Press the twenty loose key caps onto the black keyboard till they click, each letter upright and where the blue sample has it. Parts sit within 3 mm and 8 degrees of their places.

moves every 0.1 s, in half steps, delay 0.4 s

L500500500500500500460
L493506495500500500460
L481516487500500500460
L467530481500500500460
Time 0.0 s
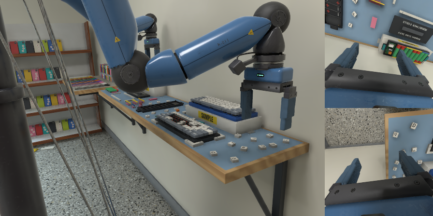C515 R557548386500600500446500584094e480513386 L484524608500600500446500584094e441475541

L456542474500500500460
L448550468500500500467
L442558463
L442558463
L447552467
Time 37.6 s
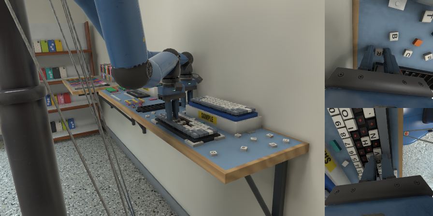C515 R505571474501600500410500456017e478513399 L526577545500600500412500453027e461503501

hold
hold
hold
L500498500500500500496
hold
hold
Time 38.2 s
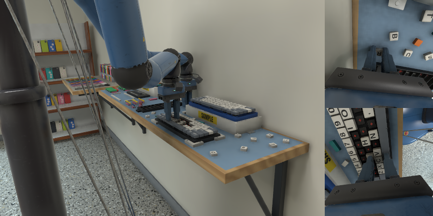C515 R505571474500600500410500456027e478513399 L526577545500600500411500454017e461503501

hold
R499496498 L497484497
R493492495 L493468492
R481492490 L484464482500506500500
R474496488 L478464474500514500500
R482504492 L477472470498520501500
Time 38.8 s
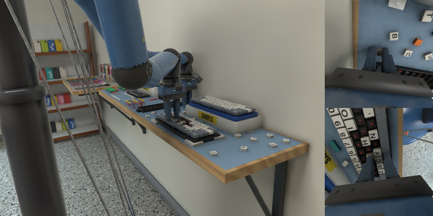C515 R505571474500600500410500456027e478513399 L526577545500600500411500454017e461503501

R493510495 L478482472498522501500
R500512500 L483490478500520500500
R501512502 L491494484500514500500
R500512500 L496498493
L499500498
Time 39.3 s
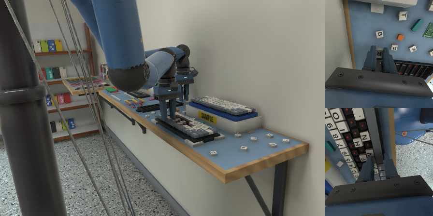C515 R501570472500600500410500456027e477514396 L522568539500600500407500464017e455507496

hold
hold
hold
hold
L503500503
L504502505
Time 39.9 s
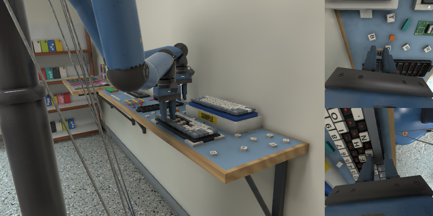C515 R501571472501600501410501456027e477514396 L519566535500600500404500472017e451509494

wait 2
L501500502500502500500
hold
R500502500498498501500 L496496495500506500500
R502482499498496501500 L490490485498514501500
R510468481498486501500 L482490468498526501500
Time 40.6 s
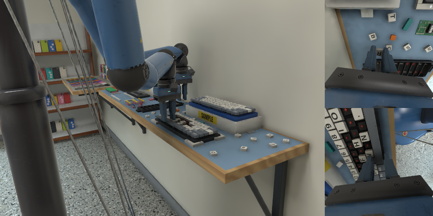C515 R501571472501600501410501456027e477514396 L520567536500600500404500472017e452509494

R522470452500472500500 L474494449500536500500
R532482424500460500500 L469496434500546500500
R541492406500452500500 L469498421500552500500
R545498400500448500500 L475500416500554500500
R545500400500446500500 L479500415500556500500
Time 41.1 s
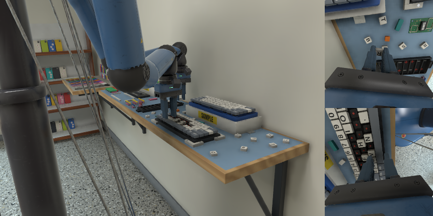C515 R503566469500600500414500448027e476514395 L517565531500600500401500488017e449510492

R547502401499446498500 L487502415498556501500
R547502401499446498500 L493502413498556501500
R547500401499446498500 L499500413498556501500
R547500398499446498500 L506500413500556500500
R545502402499448498500 L513502417500554500500
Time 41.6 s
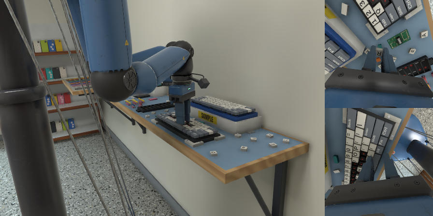C515 R514565443500600501447500415027e471515378 L510565509500600501408500538017e437514481

R540506412499452498500 L515504426497548500500
R532514433499462498500 L514508443497540500500
R521524458497472500500 L511516464500530500500
R513522478497482500500 L507514481500518500500
L502506493
